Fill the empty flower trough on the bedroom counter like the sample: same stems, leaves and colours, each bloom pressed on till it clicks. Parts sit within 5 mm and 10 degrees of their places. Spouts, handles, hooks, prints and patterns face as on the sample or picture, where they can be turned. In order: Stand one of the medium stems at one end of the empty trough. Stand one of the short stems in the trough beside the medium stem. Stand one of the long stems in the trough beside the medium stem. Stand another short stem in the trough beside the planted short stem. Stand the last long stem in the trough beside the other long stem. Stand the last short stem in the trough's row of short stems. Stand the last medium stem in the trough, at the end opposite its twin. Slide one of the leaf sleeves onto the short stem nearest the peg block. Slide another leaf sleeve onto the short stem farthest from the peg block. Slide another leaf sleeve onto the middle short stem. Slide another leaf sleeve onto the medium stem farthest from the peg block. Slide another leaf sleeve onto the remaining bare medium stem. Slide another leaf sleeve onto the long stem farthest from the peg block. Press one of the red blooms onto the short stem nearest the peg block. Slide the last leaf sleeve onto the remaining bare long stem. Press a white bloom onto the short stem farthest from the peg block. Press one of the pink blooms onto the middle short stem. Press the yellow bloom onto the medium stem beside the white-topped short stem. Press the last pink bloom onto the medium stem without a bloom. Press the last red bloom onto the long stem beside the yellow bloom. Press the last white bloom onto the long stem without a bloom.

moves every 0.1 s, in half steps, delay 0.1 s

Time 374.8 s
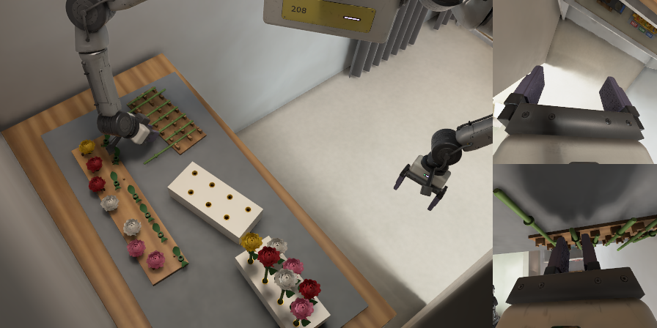C558 R434818475542582540431501572024e412705489 L625798409479594473421500561094e691696425

hold
hold
R500498500500500500494
hold
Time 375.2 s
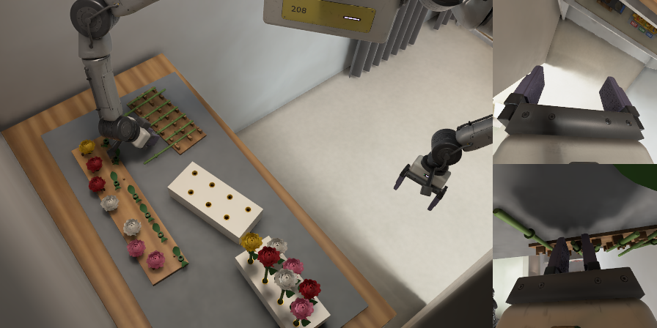C558 R434821475541582540430500572024e414708488 L625798409479594473421500562094e691696425

hold
hold
hold
R500500502500500500494
hold
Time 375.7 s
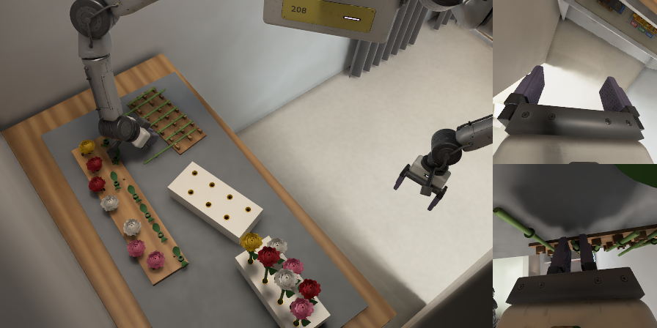C558 R434821475542582540431500572018e414708488 L625798409479594473421500562094e691696425

R500500500500500500496
hold
R500500500500500500497
hold
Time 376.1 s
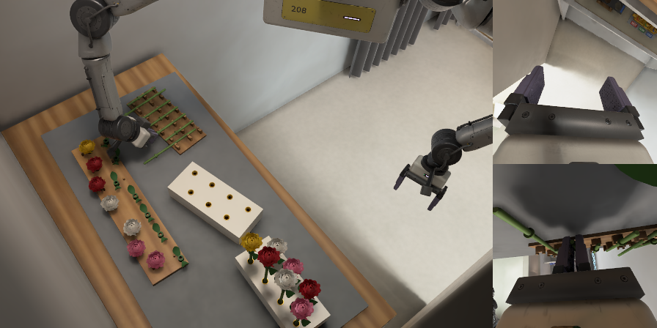C558 R434821475542582540431500572007e414708488 L625798409479594473421500562094e691696425

hold
R500500500500500500505
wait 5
R504472496498498502500
R509444491494496505500
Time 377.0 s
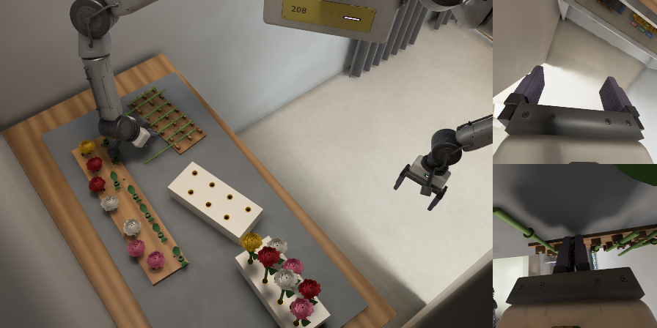C558 R434821475542582540431500572006e414708488 L625798409479594473421500561094e691696425

R522434476487488509500
R539444463479482514500
R552456451475476518500
R552462449475476518500
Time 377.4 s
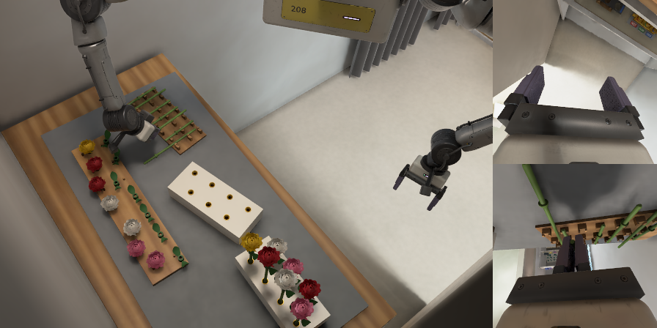C558 R438809470533587536425501566006e409698491 L625798409479594473421500562094e691696425

R550466450473476518500
R550466450473476518500
R552466451473476516500
R552464449471476515500
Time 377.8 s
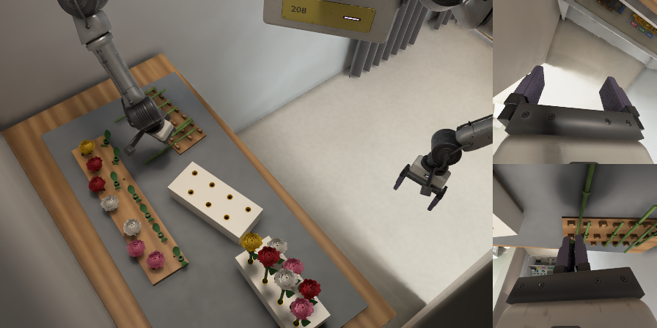C558 R449802460515596523415501552006e409695490 L625798409479594473421500561094e691696425

R552464449469476513500
R552464447469476513500e504508480
R552464449471476511500e506510475
R552464447471476511500
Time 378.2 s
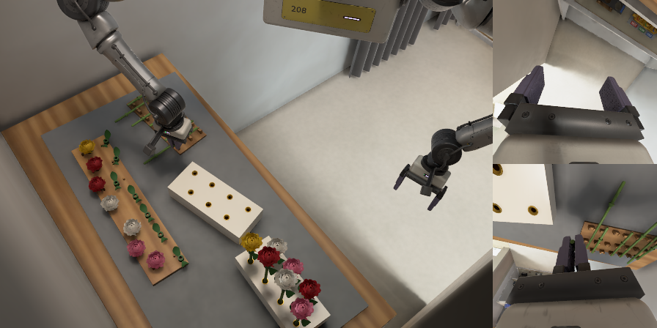C558 R459795450503600504407502537006e409696488 L625798409479594473421500561094e691696425

R552464449469476509500
R554464449468476507500
R556462449468476505500
R556462447468476505500
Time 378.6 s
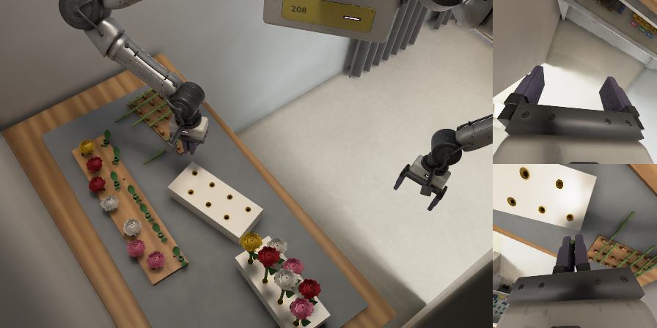C558 R470787439498598482402502520006e411699483 L625798409479594473421500561094e691696425

R556462449466476503500
R556462449466476501500e514518471
R556464451468476501500
R558468449468476499500
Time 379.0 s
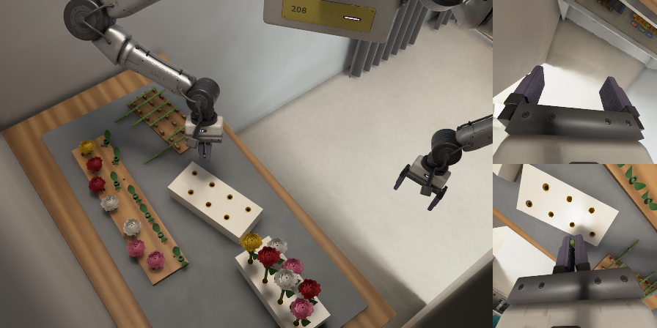C558 R482779428501592460400502502006e413704478 L625798409479594473421500561094e691696425

R558474449468476497500
R558480449467476495500
R560484451467476495500
R560488451469476493500e522526472
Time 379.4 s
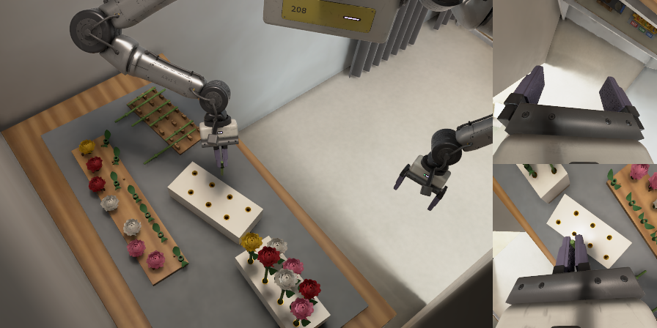C558 R493773418510580441401502485006e417709472 L625798409479594473421500561094e691696425

R558492451469476493500e522524472
R556492453469476493500e522524476
R545500466475480494500
R532506475484486495500
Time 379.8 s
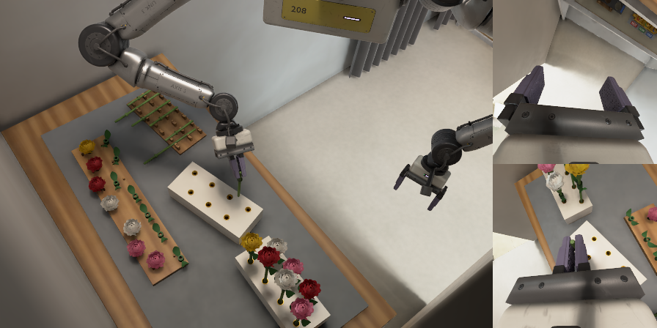C558 R505771408525565428405501468006e421714467 L625798409479594473421500561094e691696425

R517508485490492497500
R509504493
hold
R500500500
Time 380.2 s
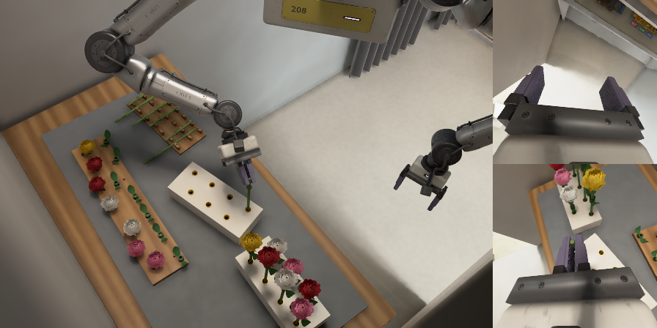C558 R510773404532557424408500461006e424717466 L625798409479594473421500561094e691696425

hold
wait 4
R500510502
R498518502
R500520502
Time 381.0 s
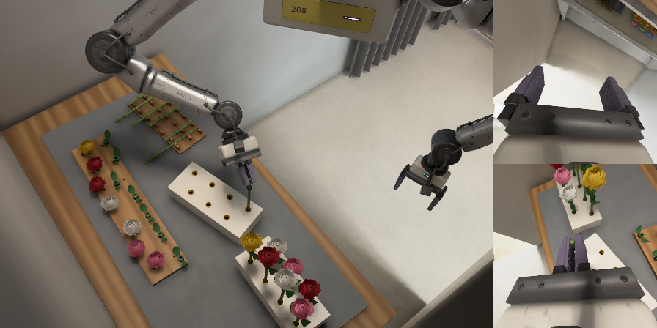C558 R510774404531558425408500462006e424718466 L625798409479594473421500561094e691696425

R498518502
R500520500
R500522500
R500534500
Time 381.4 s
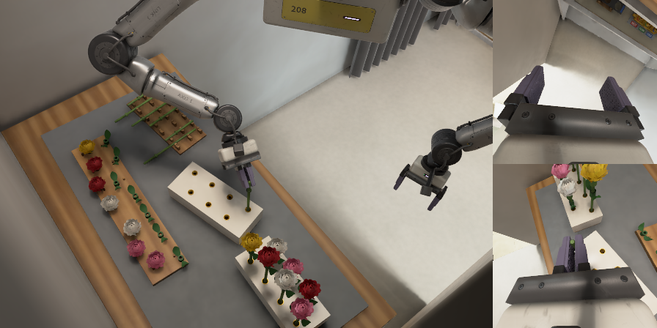C558 R510778404531558425408500462006e425720467 L625798409479594473421500561094e691696425

R500544500e512518501
R500548500e514520501
R500542500500500500518e514518503
R500528502e510512503
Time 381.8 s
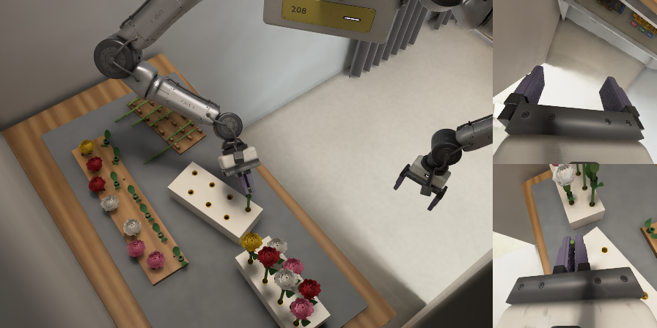C558 R510786404531558424408500462006e427723467 L625798409479594473421500561094e691696425

hold
hold
hold
hold
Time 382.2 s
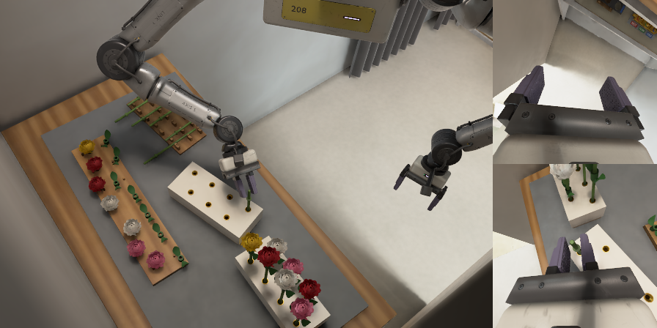C558 R510789404532557424408500462024e429725468 L625798409479594473421500562094e691696425

hold
hold
hold
hold
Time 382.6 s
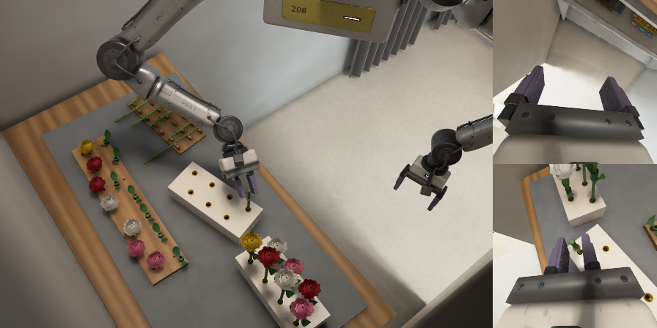C558 R510789404531558425408500462024e429725468 L625798409479594473421500562094e691696425

R488492525
R476486550502502500500
R460492566512508503500
R453504562523516506500
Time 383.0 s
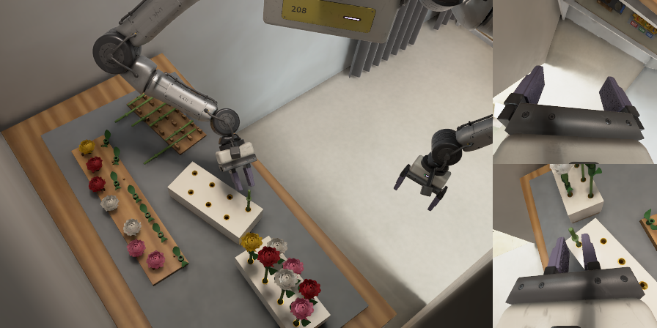C558 R507787411531559425407501463024e426723472 L625798409479594474421500562094e691695425

R452514550529522508500e479476514
R454518544531524507500
R455518538531522507500
R455520540533522507500
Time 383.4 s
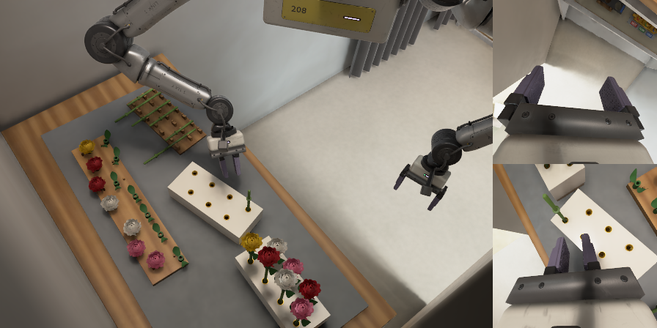C558 R497790421517574435403502477024e421718476 L625798409479594473421500561094e691696425

R455520540533522505500
R455518540533522505500
R457518540532522503500
R459518540532524501500
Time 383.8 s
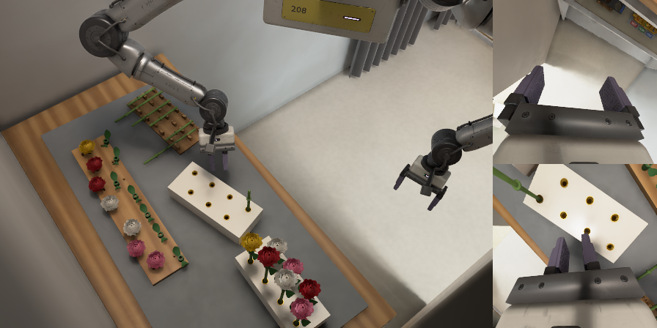C558 R488793430505587452400502493024e419715478 L625798409479594473421500562094e691696425

R459518540532524499500e488478501
R457516540532522499500
R457516540532522499500
R460516544532522497500
